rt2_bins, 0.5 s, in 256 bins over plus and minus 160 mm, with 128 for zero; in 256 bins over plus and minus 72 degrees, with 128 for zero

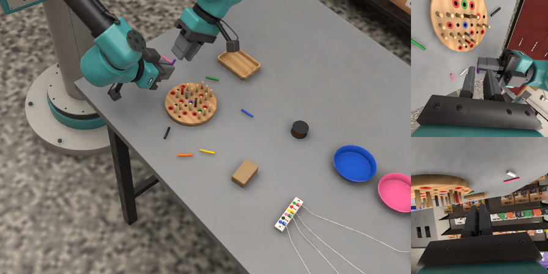R 679 -12 72, 0 82 -58, -100 0 0, 5. L 689 31 120, 0 -58 -82, 0 -82 58, 20. Camera 1395 -447 990, -45 36 -82, 57 82 5

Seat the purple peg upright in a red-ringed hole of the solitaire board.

0 128 128 128 128 128 128 255 129 120 114 129 128 127 202
